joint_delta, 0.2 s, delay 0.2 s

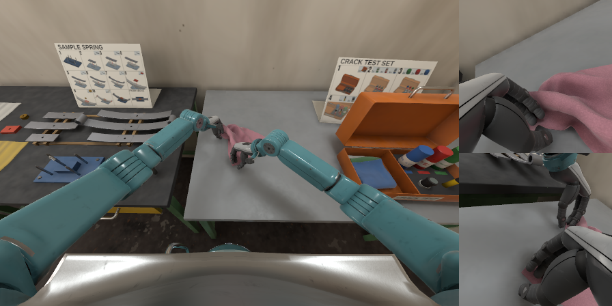R joints 40 23 -53 90 46 -58 20, 471 -30 839, -21 23 -95, 85 53 -6, 20, tips 15 29 124, 21 64 125, 4 64 125. L joints 55 6 -49 46 41 -41 28, 642 45 838, -3 -34 -94, -99 10 0, 20, tips 15 -29 124, 21 -64 126, 4 -64 125. Torso joints 352. Base. Head 0 54. Camera 125 0 1398, 58 0 -81, 0 -100 0

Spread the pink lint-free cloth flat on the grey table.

R501518497505543502450501t500499500i500500500m500501501 L485537477559522488506499t500500500i500500500m500500501 B500500500
